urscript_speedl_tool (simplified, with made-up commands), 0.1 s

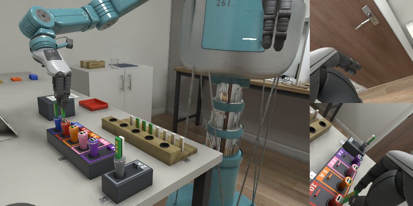R -234 178 582, 0 100 0, 64 -1 -77, 1, tips 15 35 124, 16 57 126, 7 45 62. L 207 3 437, 0 100 0, 39 0 92, 96, tips 15 12 123, 21 -106 124, 4 -106 125. Base. Camera 313, 1 28 96, 100 -4 0

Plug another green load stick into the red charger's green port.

right: speedl(in_tool([0.003, 0.010, 0.010, 0.00, 0.00, 0.18]), a=5)
right: rq_move(254)
right: set_thumb([0.018, 0.000, 0.003])
right: set_index([0.000, 0.000, 0.000])
right: set_middle([0.000, 0.000, 0.000])
left: speedl(in_tool([0.000, 0.000, 0.000, 0.00, 0.00, 0.00]), a=5)
left: rq_move(0)
left: set_thumb([0.000, 0.000, 0.000])
left: set_index([0.000, 0.000, 0.000])
left: set_middle([0.000, 0.000, 0.000])
set_base([0.000, 0.000, 0.00])
